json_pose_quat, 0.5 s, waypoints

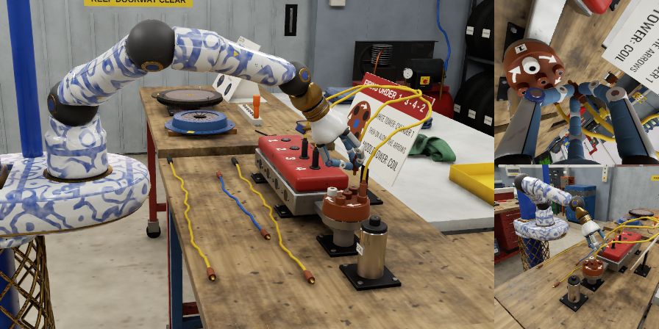R 688 -171 1022, 62 0 -79, 79 1 62, 11, tips 0 -13 144, 13 5 144, -13 5 144. Base. Camera 150 -1378 1437, 22 92 -31, 97 -22 2
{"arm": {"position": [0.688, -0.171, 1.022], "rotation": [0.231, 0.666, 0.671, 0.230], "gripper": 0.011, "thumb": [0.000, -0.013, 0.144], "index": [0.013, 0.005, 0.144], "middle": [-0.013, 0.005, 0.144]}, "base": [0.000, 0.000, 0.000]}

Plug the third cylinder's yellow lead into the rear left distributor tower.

{"arm": {"position": [0.685, -0.173, 1.000], "rotation": [0.224, 0.668, 0.672, 0.227], "gripper": 0.000, "thumb": [0.001, -0.012, 0.144], "index": [-0.003, 0.002, 0.135], "middle": [0.003, 0.003, 0.136]}}
